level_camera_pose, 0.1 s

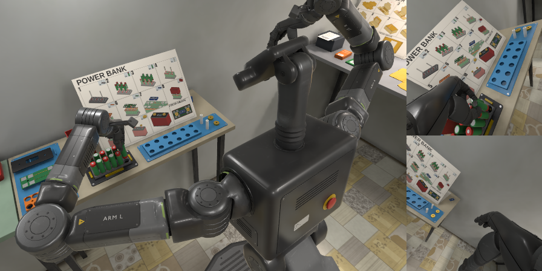R 262 422 879, 0 100 0, -56 0 83, 96, tips 15 -12 123, 21 106 124, 4 106 125, -13 107 122, -28 104 102. L -298 660 680, 0 100 0, 3 0 -100, 5, tips 15 -32 124, 16 -60 125, 7 -45 62, -10 -43 56, -22 -42 50. Base. Camera 761, -1 67 74, 100 2 0
R566605470500600500444500583096t500500500i500500500m500500500r500500500l500500500 L426665420500600500503500400005t500500500i500500500m500500500r500500500l500500500 B500500500

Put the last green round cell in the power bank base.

L425669420500600500504500400000t501486496i501512496m500501500l501501501
